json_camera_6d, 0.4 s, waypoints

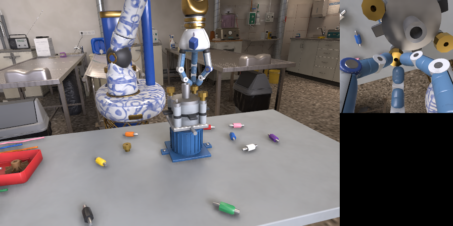R 74 -97 652, 3 93 36, -79 -20 58, 13, tips 0 -14 145, 12 8 146, -11 10 146. Base. Camera 1160, -3 -93 -36
{"arm": {"position": [0.074, -0.097, 0.652], "rotation": [-0.611, 0.306, -0.730, -0.791, -0.199, 0.578], "gripper": 0.013, "thumb": [0.000, -0.014, 0.145], "index": [0.012, 0.008, 0.146], "middle": [-0.011, 0.010, 0.146]}, "base": [0.000, 0.000, 0.000]}

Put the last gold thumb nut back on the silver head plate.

{"arm": {"position": [0.031, -0.121, 0.634], "rotation": [-0.172, 0.364, -0.915, -0.985, -0.035, 0.171], "gripper": 0.033, "thumb": [0.000, -0.024, 0.147], "index": [0.021, 0.012, 0.147], "middle": [-0.022, 0.012, 0.147]}, "base": [0.000, 0.000, 0.000]}
